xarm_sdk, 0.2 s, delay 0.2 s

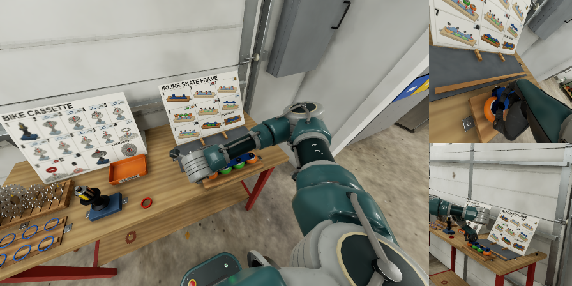R 421 -144 49, 2 0 -100, 63 -78 1, 6, tips 17 32 106, 19 61 108, 6 45 63, -10 43 56, -22 41 51. Base. Head -23 48. Camera 124 -34 576, 62 -26 -74, -39 -92 0
arm.set_servo_cartesian([420.7, -143.9, 49.4, 179.5, -0.9, 39.0])
arm.set_gripper_position(56)
arm.move_thumb(16.8, 31.8, 106.2)
arm.move_index(19.4, 61.5, 108.4)
arm.move_middle(6.1, 44.9, 62.9)
arm.move_ring(-10.3, 42.6, 56.0)
arm.move_little(-21.8, 41.4, 51.0)
base.move(0.0, 0.0, 0.0)
head.move(-22.7, 47.8)

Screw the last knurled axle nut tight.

arm.set_servo_cartesian([421.5, -143.5, 49.0, 179.4, -0.1, 32.8])
arm.set_gripper_position(0)
arm.move_thumb(19.9, 41.7, 101.3)
arm.move_index(20.5, 50.0, 102.6)
arm.move_middle(6.1, 45.2, 62.4)
arm.move_ring(-10.6, 42.3, 56.3)
arm.move_little(-21.4, 41.4, 50.9)
head.move(-22.5, 47.8)
